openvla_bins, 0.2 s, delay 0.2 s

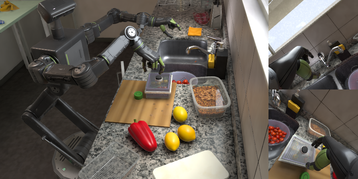R 94 -97 1366, 10 81 57, 94 12 -32, 62, tips 15 8 124, 24 85 125, 6 86 125, -10 41 64, -22 40 58. L 245 -341 1629, 72 67 18, -61 48 63, 36, tips 15 -11 124, 15 -82 125, 6 -43 74, -10 -40 66, -22 -39 59. Base. Camera 859, -8 -81 -58

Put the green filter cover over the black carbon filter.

114 133 125 131 160 152 167 128 128 128 128 128 128 128 128 128 128 128 128 128 128 128 128 128 128 128 128 128 97 128 128 128 128 128 128 128 128 128 128 128 128 128 128 128 128 128 128
